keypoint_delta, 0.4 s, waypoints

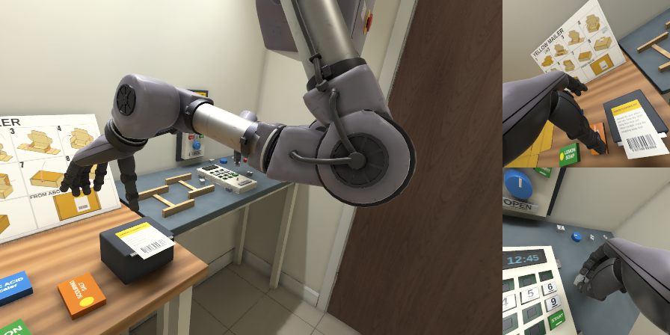R -15 370 1148, 1 100 0, -7 0 100, 14, tips 15 32 124, 22 61 126, 5 62 125, -12 41 58, -27 38 53. L -238 255 470, 0 100 0, 90 0 -44, 96, tips 15 12 123, 26 -105 124, 5 -106 125, -16 -106 122, -40 -102 103. Base. Camera 443, 4 32 94, 99 -13 0

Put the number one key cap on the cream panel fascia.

R419504444509499519486499480t501507498i500496499m500497499r500501499l500501499 L500500500 B500500500
